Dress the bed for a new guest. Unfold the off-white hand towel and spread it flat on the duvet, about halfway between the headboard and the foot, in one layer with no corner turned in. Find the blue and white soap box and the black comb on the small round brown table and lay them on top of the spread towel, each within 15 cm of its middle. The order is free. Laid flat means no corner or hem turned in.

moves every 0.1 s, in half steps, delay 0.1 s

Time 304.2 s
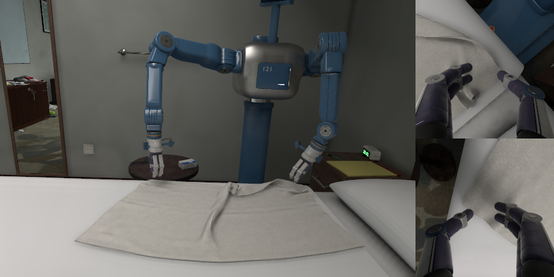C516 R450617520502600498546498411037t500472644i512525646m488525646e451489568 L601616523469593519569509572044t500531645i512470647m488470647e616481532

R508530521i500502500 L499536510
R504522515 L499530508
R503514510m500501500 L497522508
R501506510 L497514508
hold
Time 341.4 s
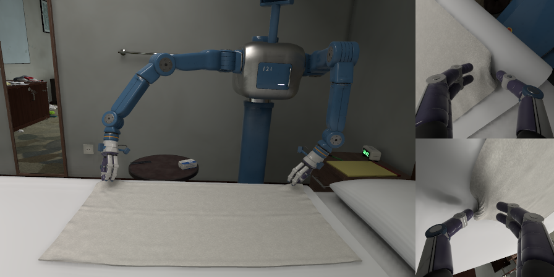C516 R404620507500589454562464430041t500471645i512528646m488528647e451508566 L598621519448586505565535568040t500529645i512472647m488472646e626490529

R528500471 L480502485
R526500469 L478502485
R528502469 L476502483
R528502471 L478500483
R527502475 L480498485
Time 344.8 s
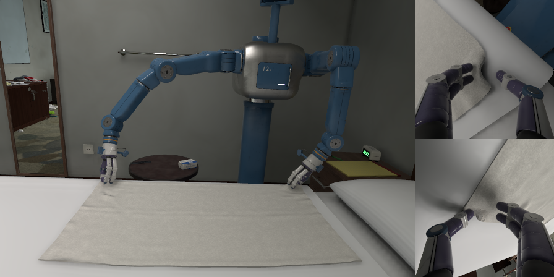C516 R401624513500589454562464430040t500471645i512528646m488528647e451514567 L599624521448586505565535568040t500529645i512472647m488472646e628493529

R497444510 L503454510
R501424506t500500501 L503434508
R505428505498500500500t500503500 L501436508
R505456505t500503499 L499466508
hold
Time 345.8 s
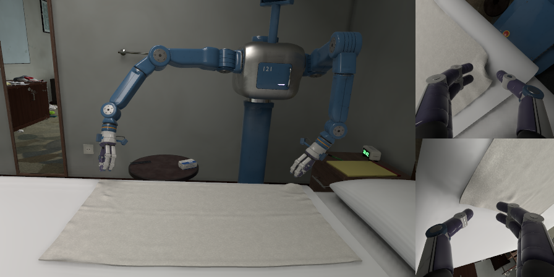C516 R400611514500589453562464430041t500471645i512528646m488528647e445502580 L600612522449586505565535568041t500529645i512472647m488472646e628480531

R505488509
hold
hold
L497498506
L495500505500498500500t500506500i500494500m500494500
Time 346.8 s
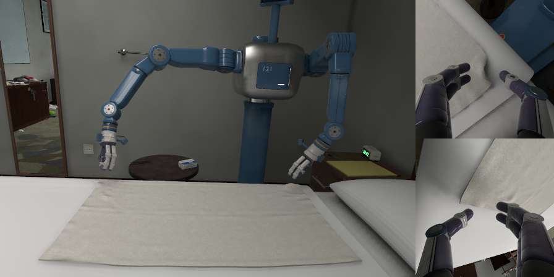C516 R400611515500589453562464431041t500471645i512528646m488528647e444501580 L599613521454587515564521574051t500535645i512466647m488466646e623482531

L487520492530492483500
L488526497530492483500
L490530497528492485500
L494530499519494490500
L498528502
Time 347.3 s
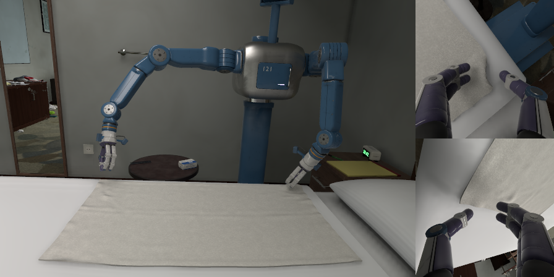C516 R400611515500589453562464431041t500471645i512528646m488528647e444501581 L596620519465587536560491580052t500535645i512466647m488466646e618492530

L496516500
L491506495
L484498484
L478496479
L475496473m500499501
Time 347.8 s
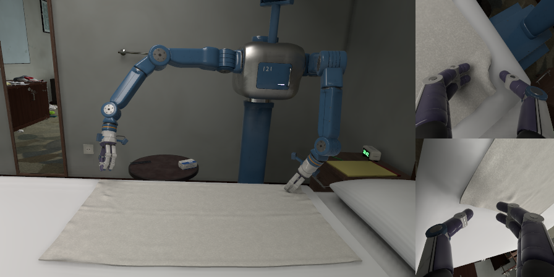C516 R400611515500589453562464431041t500471645i512528646m488528647e444501580 L594624517467586538559487580052t500535645i512466647m488467646e618498530

L475498473
L477498475
L477496477
L480496484m500497500
L485496488
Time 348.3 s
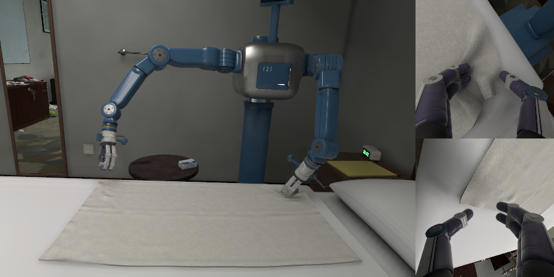C516 R400611515500589453562464431041t500471645i512528646m488528647e444501580 L588624509467586538559487580051t500535645i512466647m488467647e615502530

hold
hold
hold
hold
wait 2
L498498502
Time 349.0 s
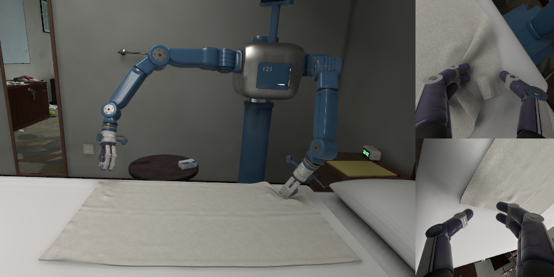C516 R400611515500589453562464431041t500471645i512528646m488528647e444501580 L587624507466586538559487580052t500535645i512466647m488466647e615503530

hold
hold
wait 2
L503496510
L508496517
L513496526
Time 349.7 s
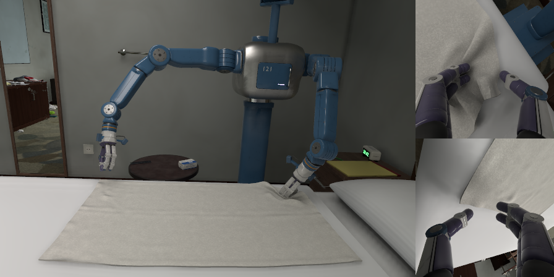C516 R400611515500589453562464431041t500471645i512528646m488528647e444501580 L587624507466586538559487580052t500535645i512466647m488465647e615503530

L517496530
L520498533
L522498535m500501500
L520498535m500502500
L520498535
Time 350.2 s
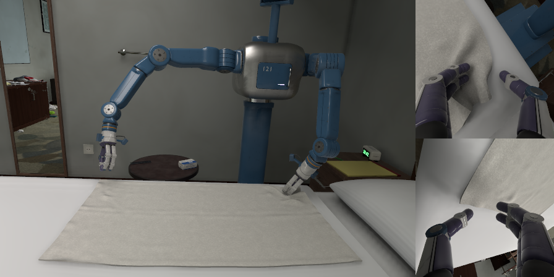C516 R400611515500589453562464431041t500471645i512528646m488528647e444501580 L592624513466586538559488580053t500535645i512466647m488464647e617499530

L518498532m500503500
L515496528
L510496521m500503500
L504494515m500503500
L503482510
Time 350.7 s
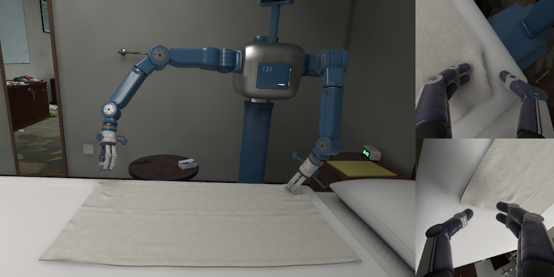C516 R400611515500589453562464431041t500471645i512528646m488528647e444501580 L597624520466586538559488580052t500535645i512466647m488465647e619496529

L501466506
L498444504
L494434501m500499500
L494450501
hold
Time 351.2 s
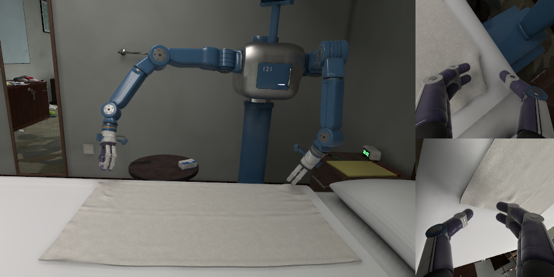C516 R400611515500589453562464431041t500471645i512528646m488528647e444501580 L597614520467586538559488580051t500535645i512466647m488467647e617487531

hold
hold
hold
L499520506
L503542508
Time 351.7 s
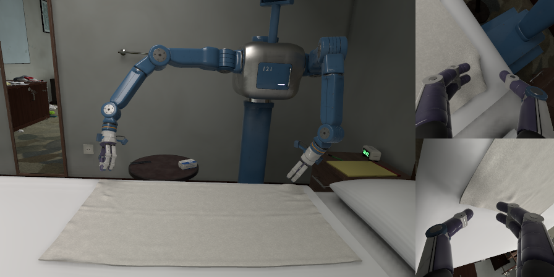C516 R400611514500589454562464431041t500471645i512528646m488528647e444501580 L597612520466586538559487580052t500535645i512466647m488466647e617485531

L503550508
L501540506
L499530506
L498520504
L494510497
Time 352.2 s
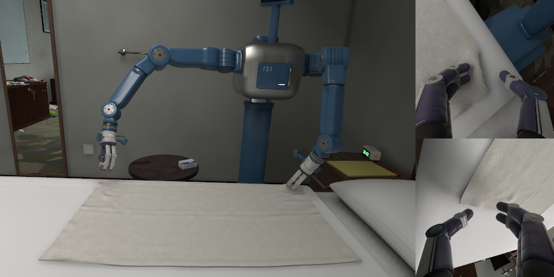C516 R400611514500589454562464431041t500471645i512528646m488528647e444501580 L598623521466586539559487580052t500535645i512466647m488466647e619495530

L491502489
L484498478
L481496470
L478496465m500498500
L476496465
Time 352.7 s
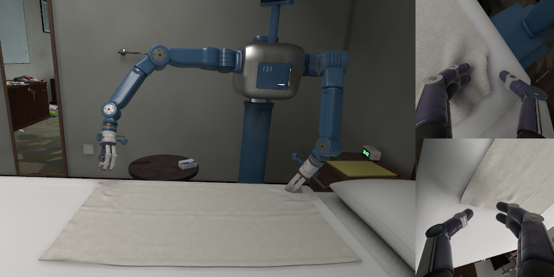C516 R400611515500589453562464431041t500471645i512528646m488528647e444501580 L595624516466586538559487580051t500535645i512466647m488467647e619498529

L478498467
L480496467
L481496474m500497500
L484494480
L491484491
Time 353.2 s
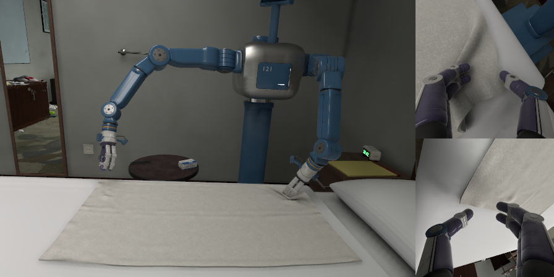C516 R400611515500589453562464431041t500471645i512528646m488528647e444501580 L590624507467586538559487580051t500535645i512466647m488467646e617503530

L496470498
L499454506
L501450510m500501500
L501464510
hold
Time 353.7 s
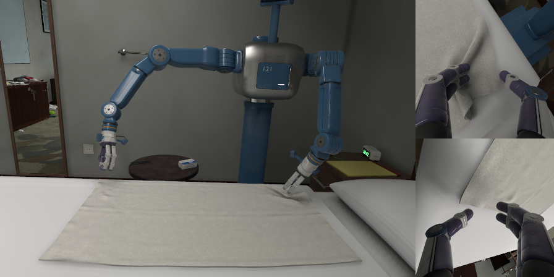C516 R400611515500589453562464431041t500471645i512528646m488528647e444501580 L589617505467586538559488580053t500535645i512466647m488465646e616497530

hold
hold
hold
hold
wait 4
L521498527
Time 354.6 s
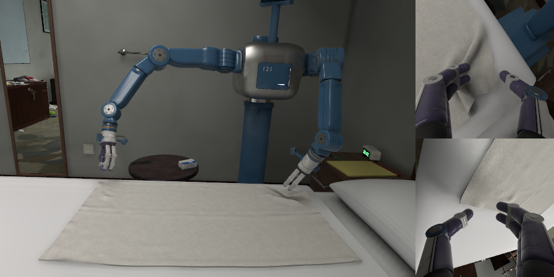C516 R400611515500589454562464431041t500471645i512528646m488528647e444501580 L589615505466586538559487580052t500535645i512466647m488466646e616495530

L543502547
L552512556
L546522552
L530528534
L516530520
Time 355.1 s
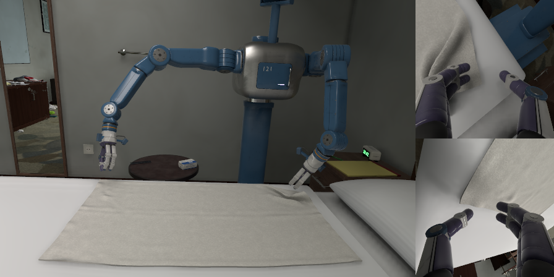C516 R400611515500589453562464431041t500471645i512528646m488528647e444501580 L599618515466586538559488580052t500535645i512466647m488466646e621492529

L505526511
L501520506
L501510510
L504502517
L509498527
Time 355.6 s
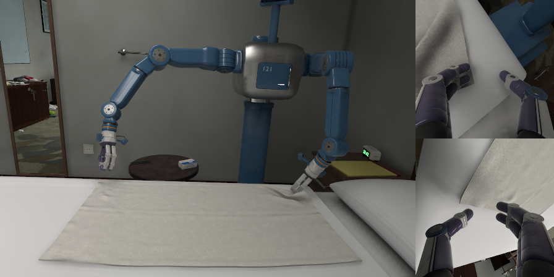C516 R400611515500589454562464431041t500471645i512528646m488528647e444501580 L601624517466586538559487580052t500535645i512466647m488466646e623498529

L512498536
L513498542
L511498544m500502500
L509498545
L505498543
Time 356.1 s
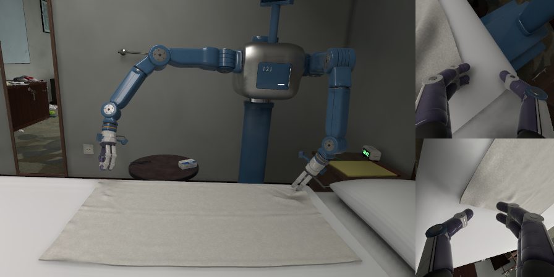C516 R400611515500589453562464431041t500471645i512528646m488528647e444501580 L605624525466586538559488580052t500535645i512466647m488465646e625495529

L505496541
L504496535
L503496527
L500494516
L499482510
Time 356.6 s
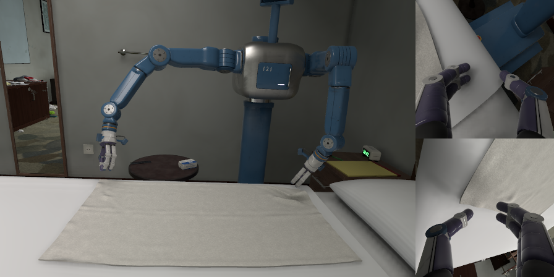C516 R400611515500589453562464431041t500471645i512528646m488528647e444501580 L606624533466586538559488580052t500535645i512466647m488466646e625493529

L497466506m500499500
L500444500
L500432496
L500448496
hold
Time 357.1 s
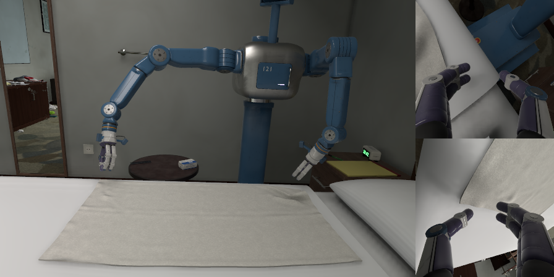C516 R400611515500589453562464431041t500471645i512528646m488528647e444501580 L607614533466586538559488580052t500535645i512466647m488466646e625483531

hold
hold
hold
hold
L497498506
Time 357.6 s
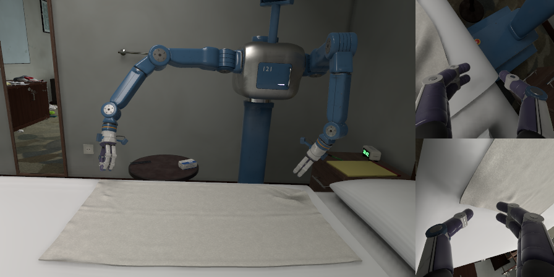C516 R400611515500589454562464431041t500471645i512528646m488528647e444501580 L607612533466586538559487580052t500535645i512466647m488466646e624481531

hold
hold
hold
L484508480
L471518456
L464530445
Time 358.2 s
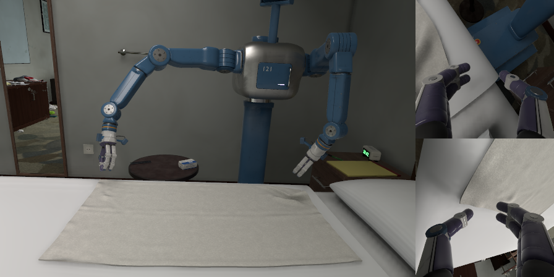C516 R400611515500588453562464431041t500471645i512528646m488528647e444501580 L606612531466586538559487580052t500535645i512466647m488466646e624482531

L470536448
L480540465
L490536485
L496530498
L498522504
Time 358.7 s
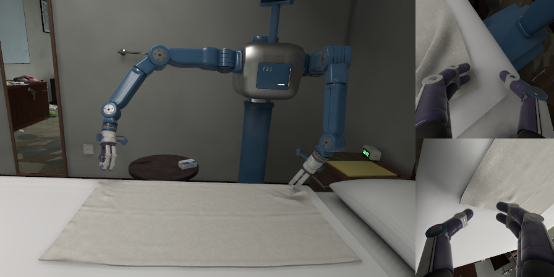C516 R400611514500589454562464431041t500471645i512528646m488528647e444501581 L600622520467586539559487580052t500535645i512466647m488466646e621494529

L499512508
L502504514
L505500525m500501500
L506500531
L508500537
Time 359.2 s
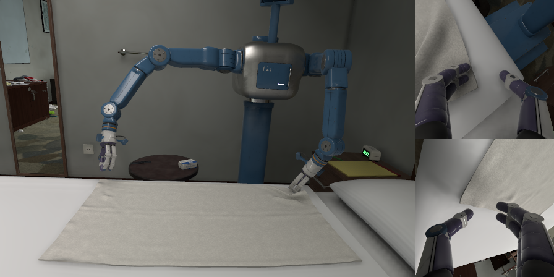C516 R400611515500589453562464431041t500471645i512528646m488528647e444501580 L601625522466586538559488580054t500535645i512466647m488463646e622496529

L507500539m500505500
L507498539
L506498537m500506500
L504500531m500507500
L503500525m500507500
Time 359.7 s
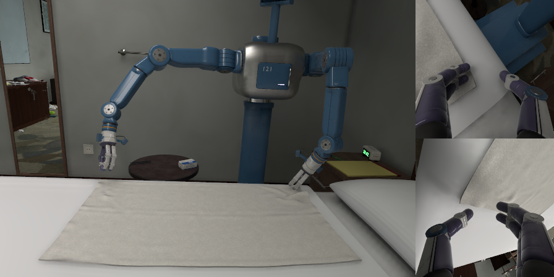C516 R400611515500589454562464431041t500471645i512528646m488528647e444501580 L603625529466586537559488580053t500535645i512466647m488463646e623494529

L500500518m500507500
Lm500507500
hold
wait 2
Lm500504500
R503482508e512496467 L499492506e506516497
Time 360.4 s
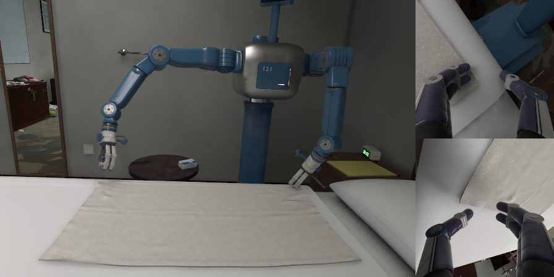C516 R400611515500589453562464431041t500471645i512528646m488528647e444501580 L603625532466586538559488580052t500535645i512466647m488467647e623494529

R503468508e512482467 L499478506e506502497
R505452507e512464469 L499462506e506486497
R505440509e509456473 L497452506m500501499e506476499
R505438509e509454473 L497448506m500497500e504472498
R503446510e512458465 L497456506m500496500e506478497
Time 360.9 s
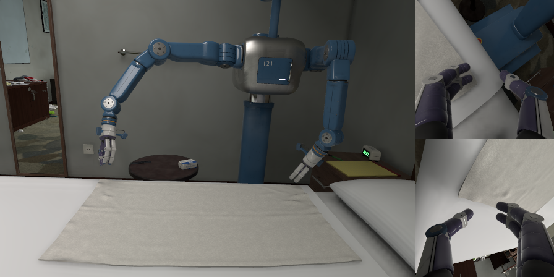C516 R400603514500589453562464431041t500471645i512528646m488528647e444495581 L604617532466586538559487580050t500535645i512466647m488470647e623488529

R505462509e515470457 L498472504e508494497
L498488504
hold
hold
hold
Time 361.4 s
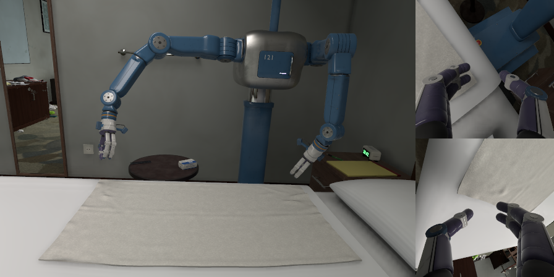C516 R400599515500589454562464431041t500471645i512528646m488528647e444489581 L604613532466586538559487580052t500535645i512466647m488467647e623482529

hold
Rt500499501i500501501m500502501
Rt500488504i500511503m500512503
Rt500472504i500523503m500528503
Rt500461500i500537501m500534501
Rt500466496i500535497m500530497
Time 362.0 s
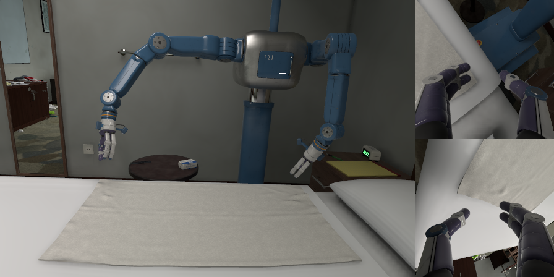C516 R400599515500589453562464431064t500458649i512539649m488540650e444489581 L604613532466586538559487580052t500535645i512466647m488467647e623482529

Rt500481496m500521496
Rt500491497
Rt500497499
hold
R502494516502500500500t500510500i500489500m500490500 L500492504
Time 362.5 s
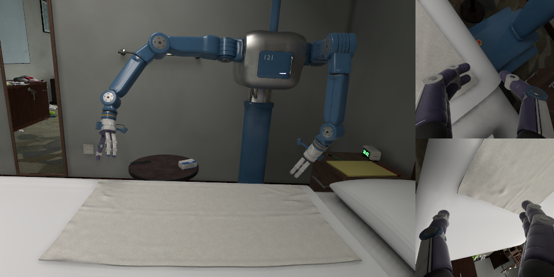C516 R400599515500589453562464431126t500425646i512573647m488573647e444489581 L604613532466586538559487580052t500535645i512466647m488467647e623482529

R502506532506500501500t500512500i500488500m500489500 L502482502
R502522555510500499500t500511500i500489500m500490500 L504470500
R501538577516502500500t500508499i500489499m500490499 L506458501
R501546593520502498500t500507500i500489500m500490500 L508448499
R502546601522502499500t500506500i500488500m500490500 L510446499
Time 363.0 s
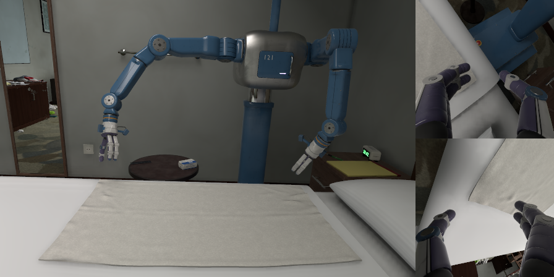C516 R400605524500591460562468428104t500438646i512559647m488560647e444491581 L605608531466586538559488580052t500535645i512466647m488467647e623477530

R504544603520502498500t500506500i500488498m500489500 L512446497
R504540603520502498500t500507500i500488494m500489498 L517450496
R504538605520502498500t500508499i500487488m500489493 L521454494498496500500
R503536607521504496500t500509500i500487486m500488487 L529460491498492500500
R504532605519504496500t500509496i500496493m500488486 L533464490496490500500
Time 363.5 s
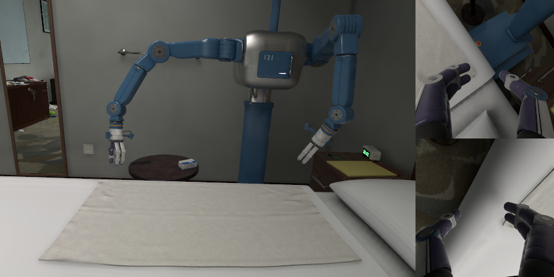C516 R400618549502597476560480423075t500449646i512538641m488542645e444496583 L609595530466587537558488581052t500535645i512466647m488467647e627465532

R505530607519506496500t500509493i500497495m500496493 L538466488496490500500
R505524607518506498500t500509490i500498498m500497496 L540466487496490500500
R507522612516508498500t500511488i500501500m500501500 L542466487496490500500
R507518610515510496500t500509497i500498499m500497498 L540468489496490500500
R509518612515510496500t500497502i500499499m500498498 L540468487496490500500
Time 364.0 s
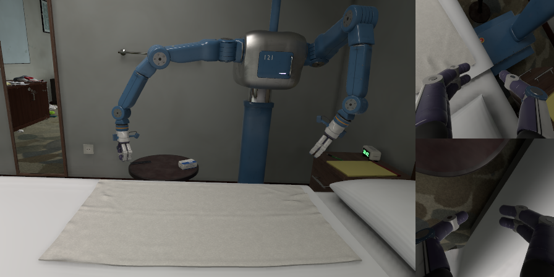C516 R402626576504600491555490417050t500465635i512531631m488532632e444500585 L619586526463588531550491586052t500535645i512466647m488467647e641456535

R509516612512512497500t500498499m500499499 L542468487496488500500
R509514612510514499500t500501495 L542468487496488498500
R508514616508514501500t500504497i500497500m500497500 L542468487496490498500
R511514614504516500500t500508497i500494498m500493498 L542468487496490498500
R512514616502516502500t500499499i500499500m500499500 L542468487496490498500
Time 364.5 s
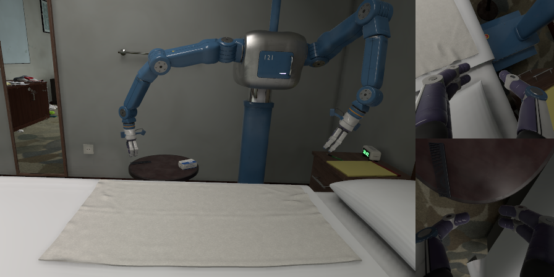C516 R405629605505600500546497411045t500467631i512529630m488530631e444507588 L629578521461589524541494591052t500535645i512466647m488467647e656450542

R514514617501516506500t500500498i500502500m500503500 L544466487496490498500
R513512608501512508500t500498499i500504501m500504501 L540470489498490498500
R510508586501508508500 L533476494498492498500
R507506561501504506500 L523484497
R502506532 L512490501
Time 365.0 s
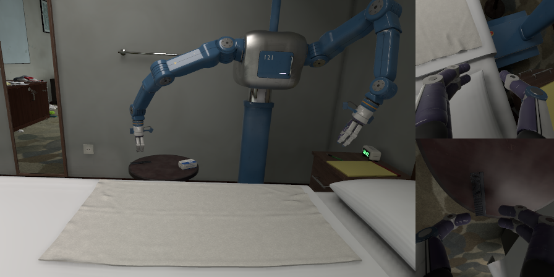C516 R408631630501600500535499406044t500469630i512529630m488529630e448519591 L639571517459590518533497594052t500535645i512466647m488467647e669447550

hold
L504498504500498500500
hold
L503498506
hold
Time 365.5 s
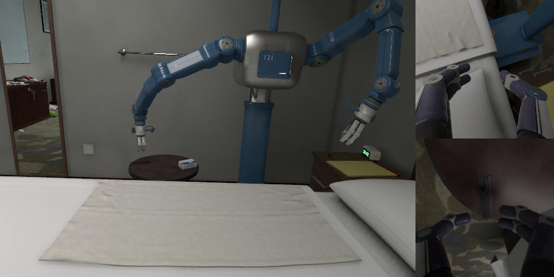C516 R409631634499600500535500406044t500469630i512530630m488530631e448521592 L640570516459590517532497595052t500535645i512466647m488467647e671446551

hold
R498506502
R498508500
R498508502
hold
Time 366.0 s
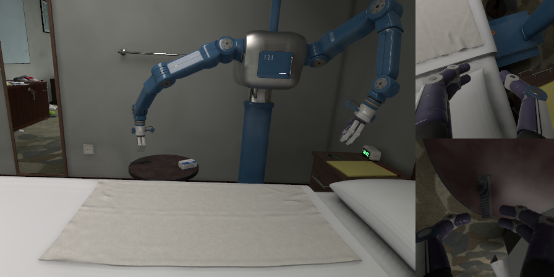C516 R408632633499600500535501406044t500469630i512530630m488530631e448521592 L640570517459590517532497595052t500535645i512466647m488467647e671446551

hold
hold
R504524500500498500500
R510544499500496500500
R508558499
R502560502
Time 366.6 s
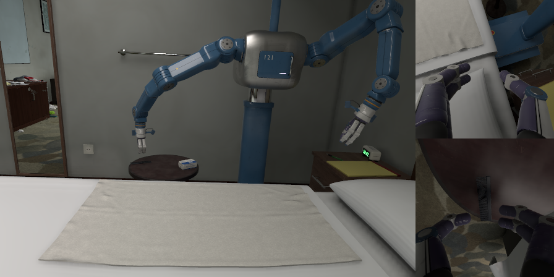C516 R410636633500600500536501407044t500469630i512530630m488530631e451526591 L640570517459590517532497595052t500535645i512466647m488467647e671446551

R500550502
R498532504
R498516504
hold
hold
